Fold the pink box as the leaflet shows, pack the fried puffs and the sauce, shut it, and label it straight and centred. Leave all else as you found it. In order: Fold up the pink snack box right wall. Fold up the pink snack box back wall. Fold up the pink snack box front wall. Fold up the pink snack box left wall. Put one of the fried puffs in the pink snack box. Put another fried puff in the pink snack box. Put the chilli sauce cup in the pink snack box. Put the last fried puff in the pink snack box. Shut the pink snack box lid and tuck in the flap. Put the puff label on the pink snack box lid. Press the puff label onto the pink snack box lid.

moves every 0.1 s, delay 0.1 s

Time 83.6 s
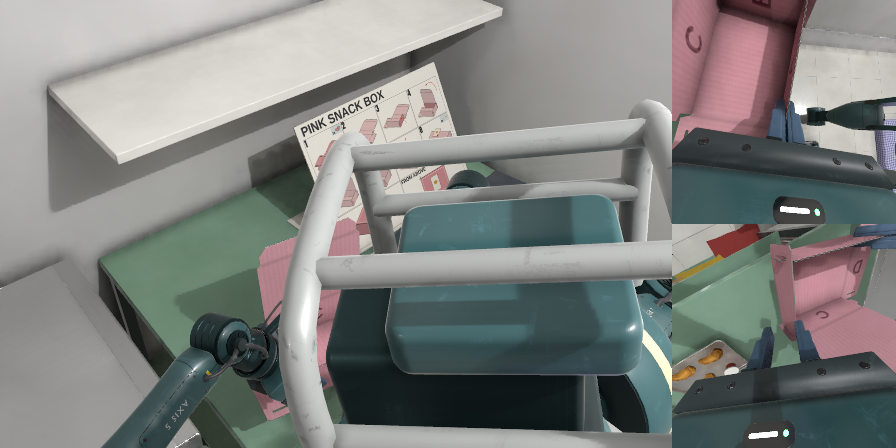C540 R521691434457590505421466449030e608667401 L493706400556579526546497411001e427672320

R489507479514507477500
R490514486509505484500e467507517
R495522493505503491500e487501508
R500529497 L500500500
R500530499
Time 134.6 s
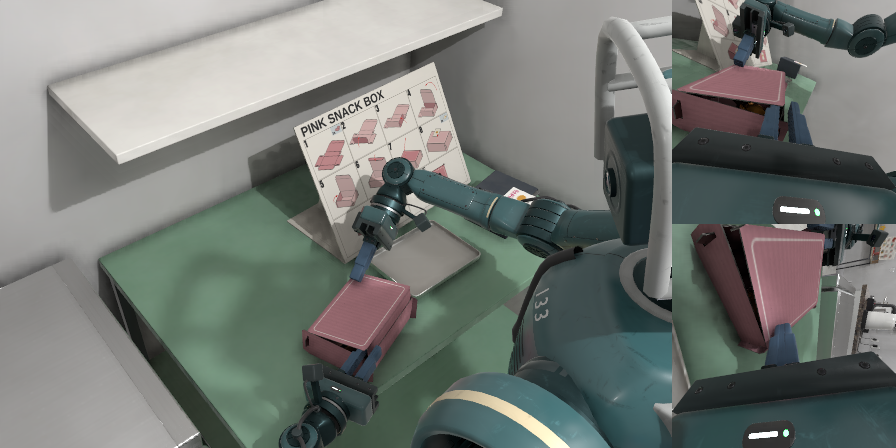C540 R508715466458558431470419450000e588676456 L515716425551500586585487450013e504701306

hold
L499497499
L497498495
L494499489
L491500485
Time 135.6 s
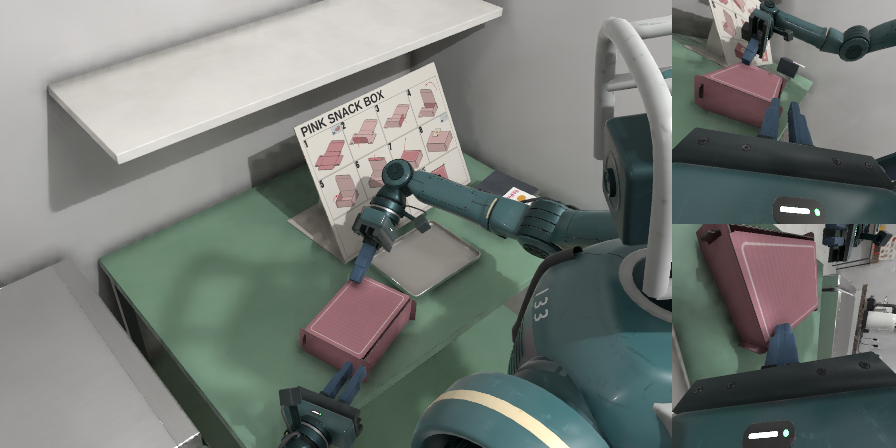C540 R508716466458558431470419450000e588676455 L508714412550500586585485450014e502698296

R500505500
hold
R501506500
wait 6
R507492503501503499540 L498493508504507511487
R515480508501508498540 L497484515509514523500
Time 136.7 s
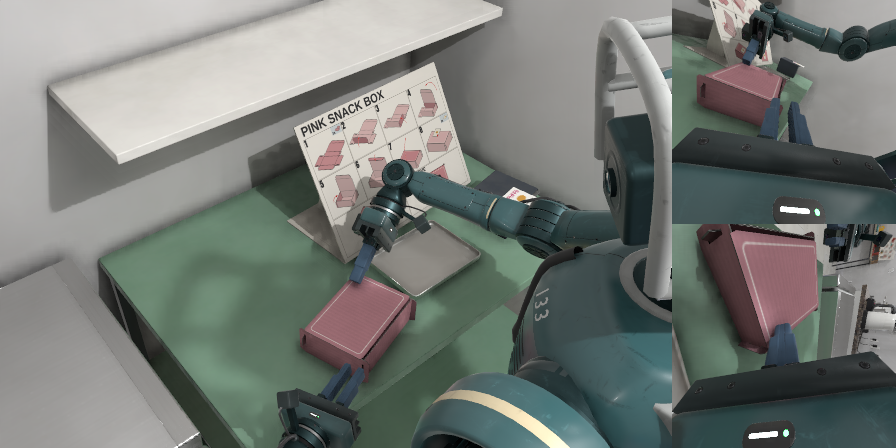C540 R509716466458558431470419450000e588676455 L508714412552500586585487449014e502698295

R530476517500516498540 L498480517511517527500
R545482524499522497535 L498481516511517527500
R553485528499526497500 L497481517511518527500
R553487529499527498500 L496483517510517527500
R554487529499527497500 L495483517510517527500
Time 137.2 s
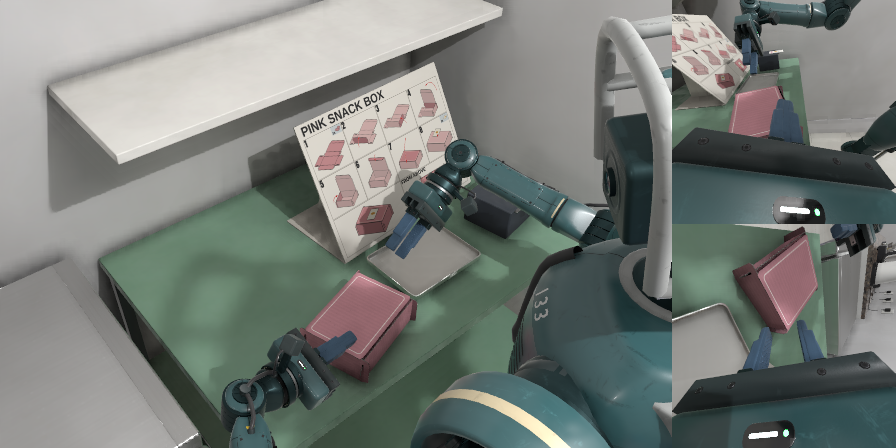C540 R530705477438561451450421465041e616682456 L506704422573516566558538428000e488693311

R556487530500526497500 L495484517511517527500
R556487530500526497500 L494489516511517527500
R556488530499527497500 L494495517510517526500
R557492530499527497500 L494501517510516526500
R557498529500527497500 L494507517511516527500
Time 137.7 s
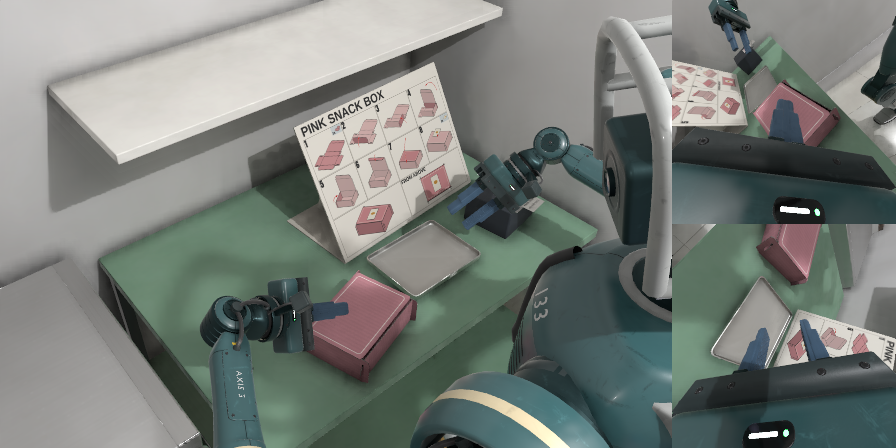C540 R561698492425565486435424495044e651676448 L503698431577542547505570429000e478683331

R559502529500528497500e533498467 L493509518511517527500
R561505529499528497500e524504466 L492510518510517527500
R562507529499528497500 L491510518511516527500
R562507529500528496500 L491509518511516527500
R563506529500529496500 L491509519511517527500
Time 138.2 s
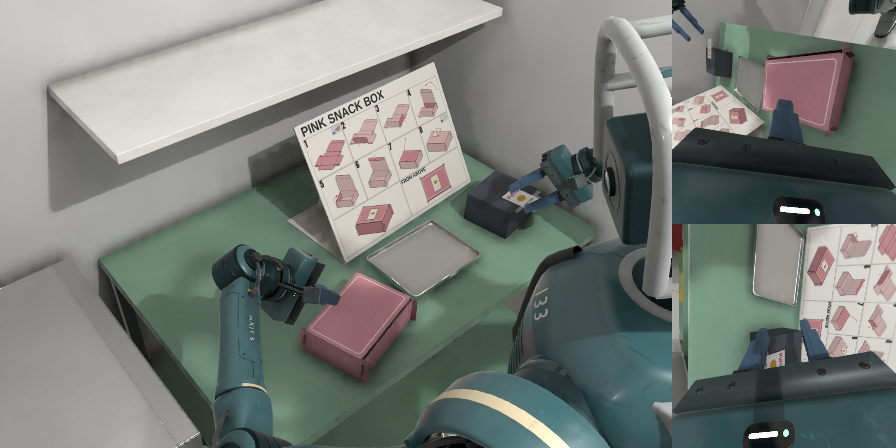C540 R594698507431568525438427529044e668674431 L499703441562570537447571453000e476673346

R559506526499527497500 L492508518510516525500
R538506516499517498500 L495505511506509516500
L498501504502503506500
R501502501
hold
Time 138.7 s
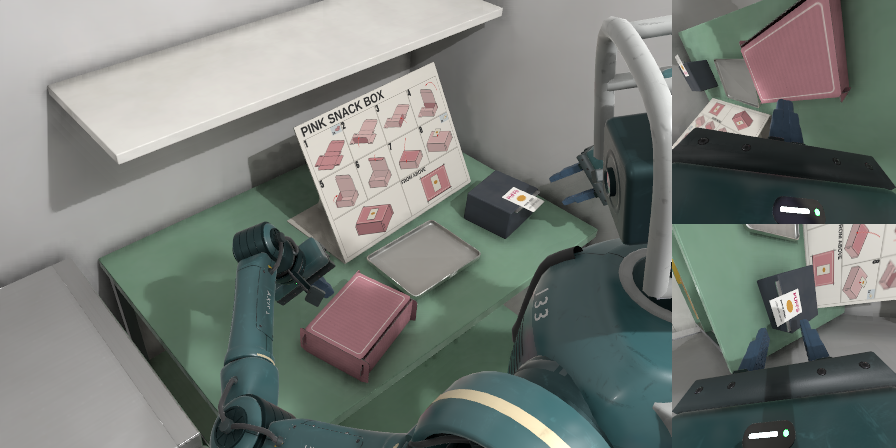C540 R613699516444570544448429548044e672675423 L496705447546581536421556474000e476668353

hold
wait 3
L500500499
hold
hold
hold
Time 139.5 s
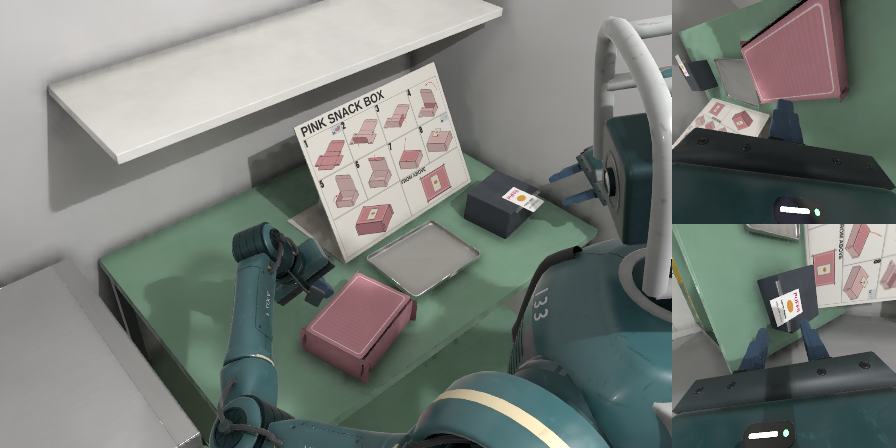C540 R613700516444571544448429548044e671675423 L496705447546581536421556474000e476668353

R493508503500500500504
R486515507
R485517509
R486515508
R488514508
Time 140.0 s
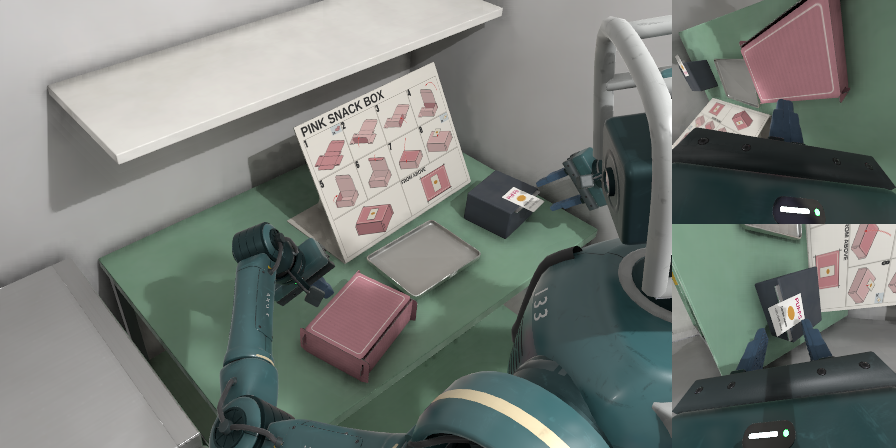C540 R608706519444571544448429548048e669677426 L496705447546581536421556474000e476668353

R490512507
R494507504
R498502501500499500500
hold
R500500500
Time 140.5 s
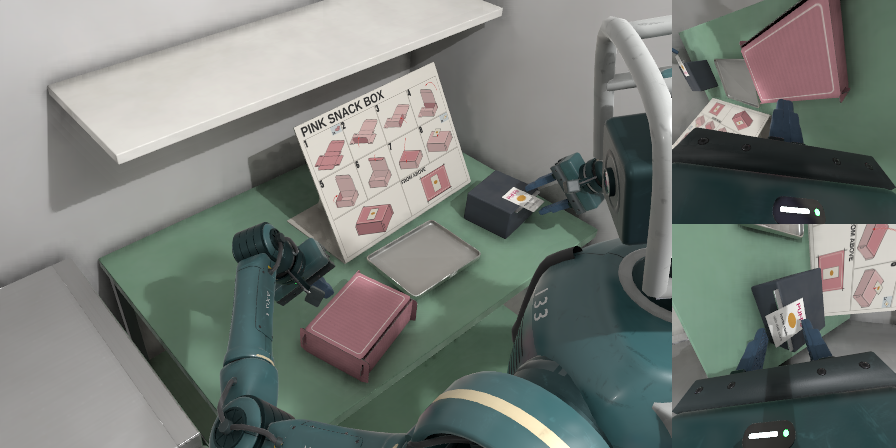C540 R605710522444571543447429547048e666678429 L496705447546581536421556474000e476668353

hold
R500500500500500500460
R500500500500500500460
R500500500500500500460
R500500500500500500461
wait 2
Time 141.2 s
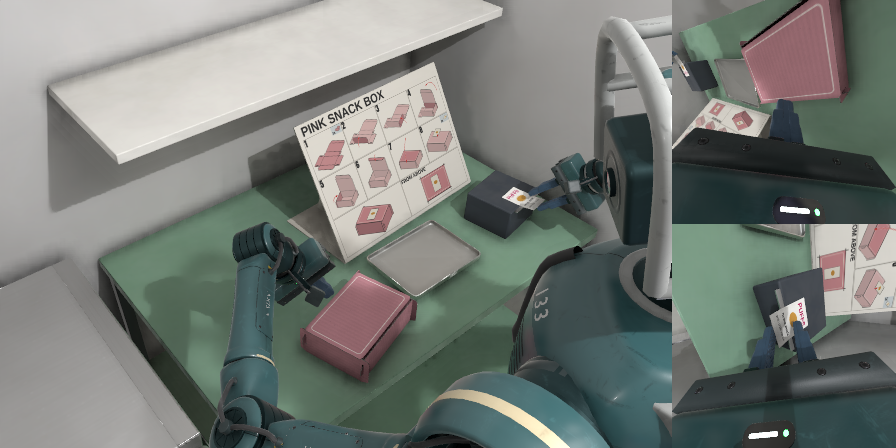C540 R605710521444571543447430547022e667678429 L496705447546581536421556474000e476668353

hold
hold
hold
hold
R499502501500501500500
hold
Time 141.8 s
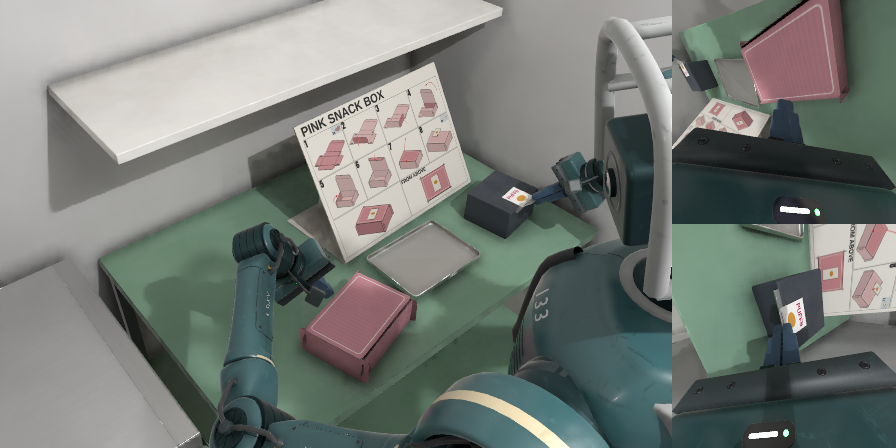C540 R605709521444571543447429547000e667677429 L496705447546581536421556474000e476668353

hold
R505499496
R512495490
R519489483
R519485480
R509486478
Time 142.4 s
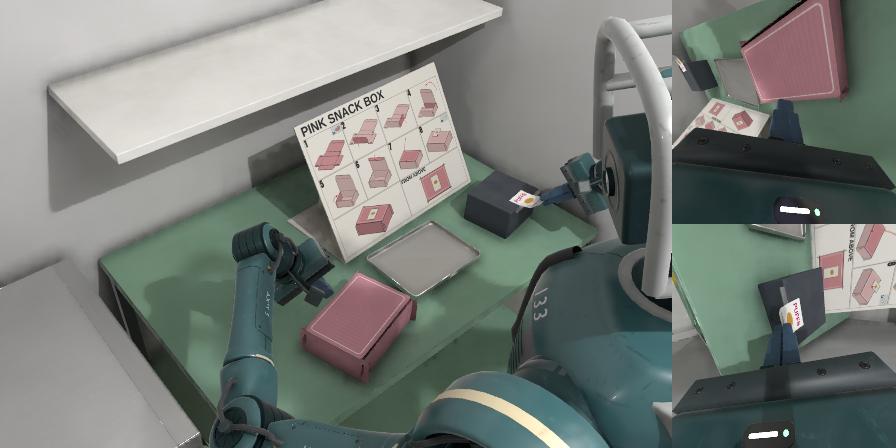C540 R609707517444571544447429547000e669677424 L496705447546581536421556474000e476668353

R494488476500499500500
R474490474501498499500
R458493473501498499500
R449494472501497500500e496502506
R447494472501497500500
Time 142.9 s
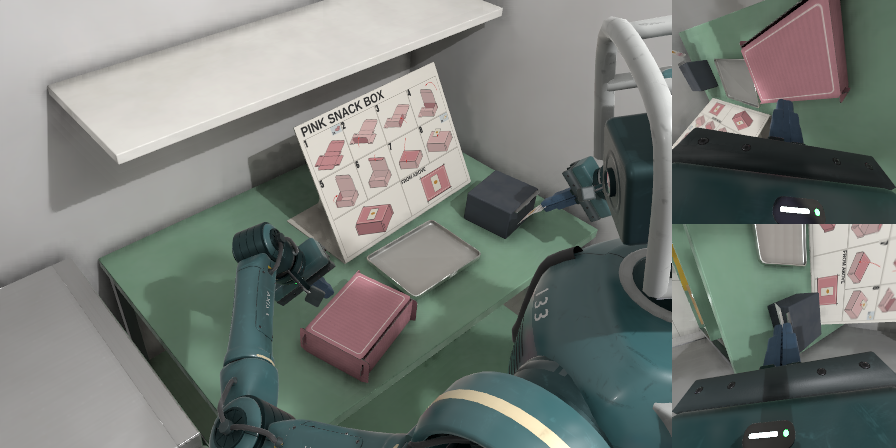C540 R601701504444571543446429545000e671678417 L496705447546581536421556474000e476668353

R447494472501497499500
R447495472
R447496471500498500500
R448498471500497500500
R447499470500497501500
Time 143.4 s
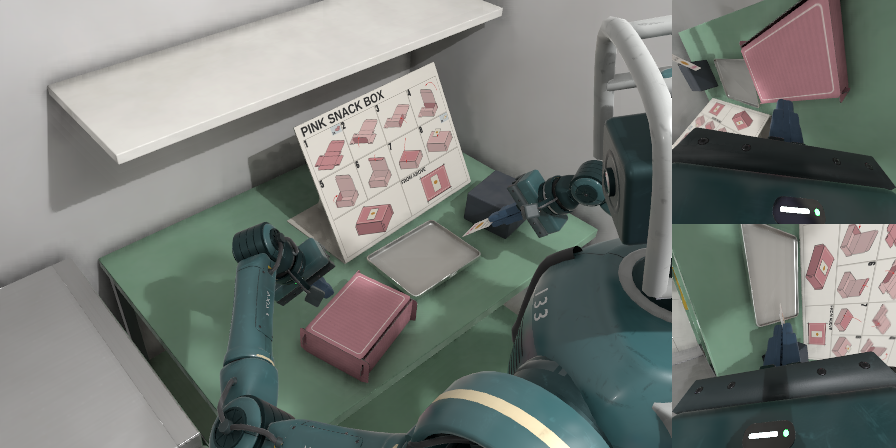C540 R572698488443571542443429542000e664682426 L496705447546581536421556474000e476668353

R446500470499497501500
R446501469499497501500
R447502469499497500500
R447501468499497500500
R448501468499498501500
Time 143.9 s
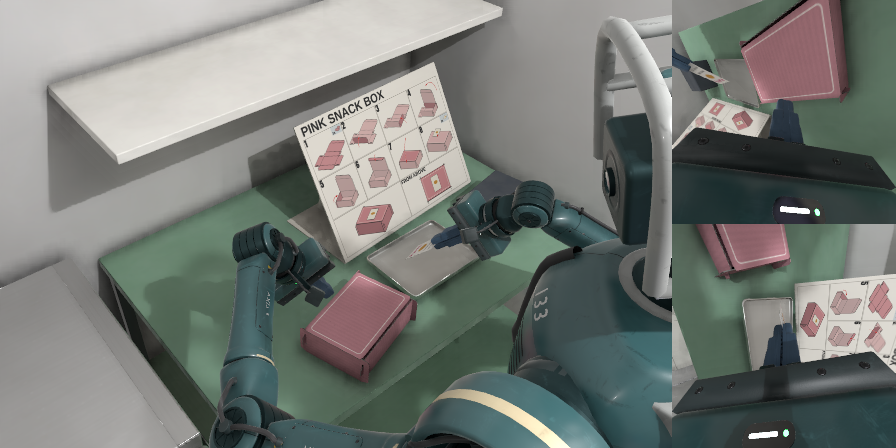C540 R543699472441571539442429540000e640693434 L496705447546581536421556474000e476668353

R451503466499498501500e451513494
R454504463499498500500e455510490
R460506459e459510483
R465507457e466509479
R480505472e481505486
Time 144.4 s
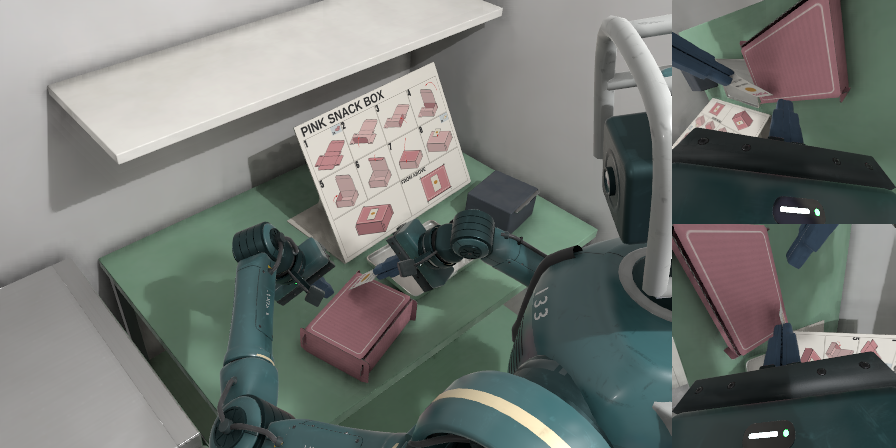C540 R516701454439571536441430540000e613701430 L496705447546581536421556474000e476668353

R494501491
hold
hold
hold
hold
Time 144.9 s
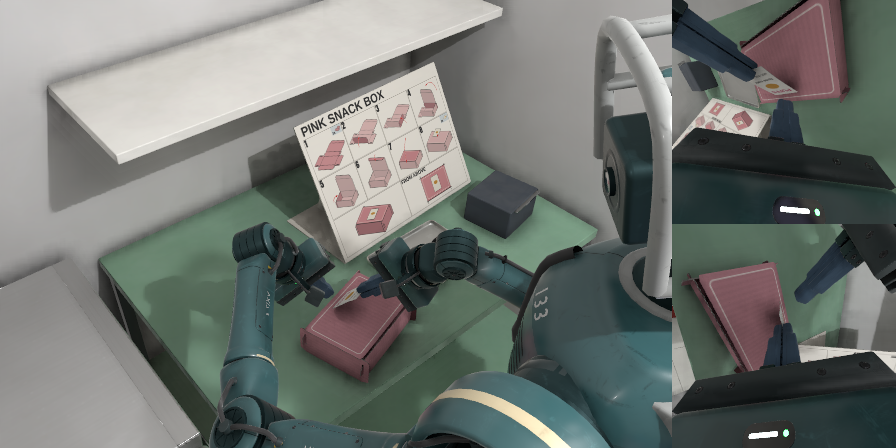C540 R511702446439571536441429540000e608702427 L496705447546581536421556474000e476668353

hold
hold
R501501500
hold
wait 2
R502503500
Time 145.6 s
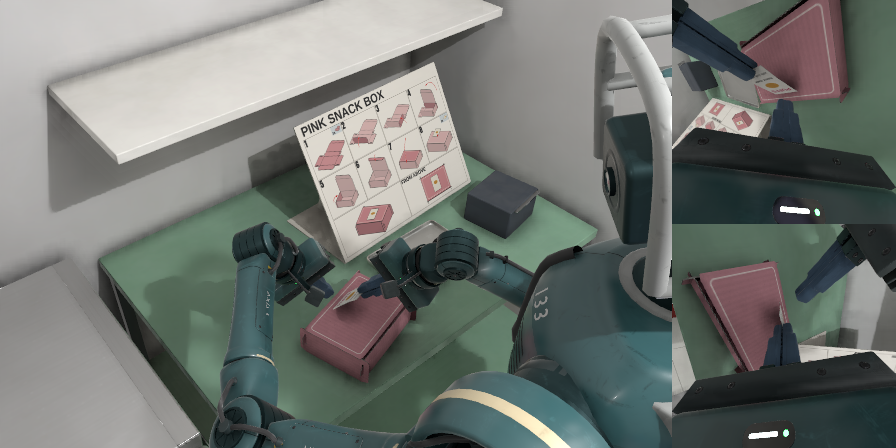C540 R511702447439571536441429540000e608702426 L496705447546581536421556474000e476668353

R504506499
R505507498
R504508498
R504509497500501500500
R505509497
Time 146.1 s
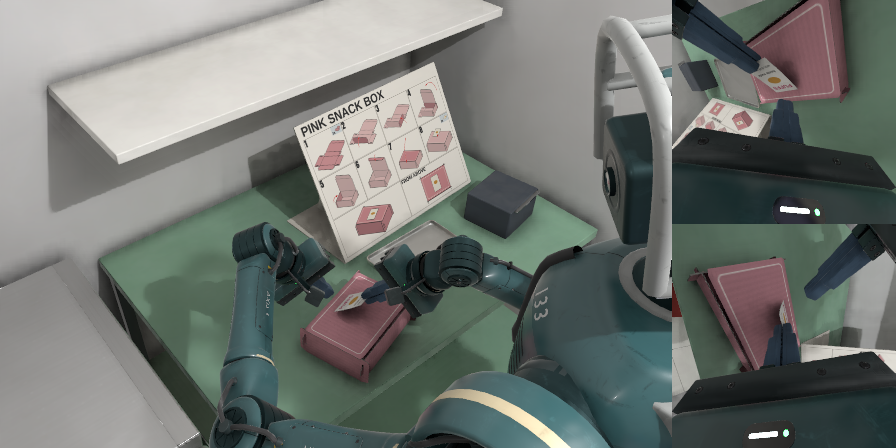C540 R513706446439571536441429540000e611703425 L496705447546581536421556474000e476668353

R505508497
R504508498
hold
R500502500
hold
